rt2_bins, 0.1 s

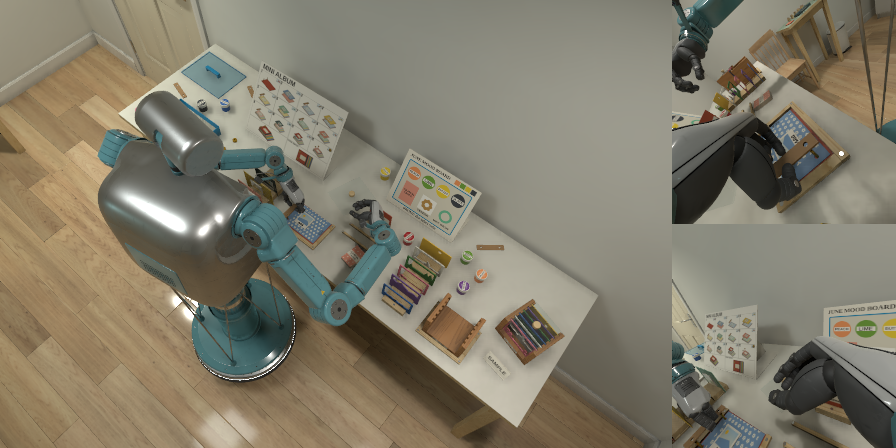R 382 -332 988, 0 82 -57, 100 0 0, 11, tips 15 34 124, 21 60 126, 4 60 125. L 353 -96 840, -6 2 -100, 19 98 1, 7, tips 18 -31 107, 18 -61 108, 6 -44 65. Base. Camera -405 -700 2438, 43 24 -87, 50 -86 1

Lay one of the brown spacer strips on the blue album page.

0 128 128 128 128 128 128 225 128 128 128 128 128 128 128 128 128 128 128 127 128 128 128 247 128 128 128 128 128 128 128 128 128 128 128 128
